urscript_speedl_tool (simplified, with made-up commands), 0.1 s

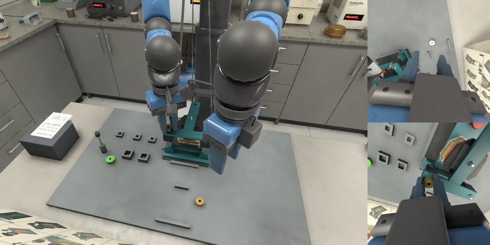R -48 432 446, 0 100 0, 92 0 40, 21. L 79 345 262, 0 100 0, -68 0 -73, 39. Base. Camera 1445, 0 68 73, 100 1 0

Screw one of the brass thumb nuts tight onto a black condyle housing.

right: speedl(in_tool([0.000, 0.000, 0.000, 0.00, 0.00, 0.00]), a=5)
right: rq_move(158)
left: speedl(in_tool([0.000, 0.000, 0.000, 0.00, 0.00, 0.00]), a=5)
left: rq_move(149)
set_base([0.000, 0.000, 0.00])
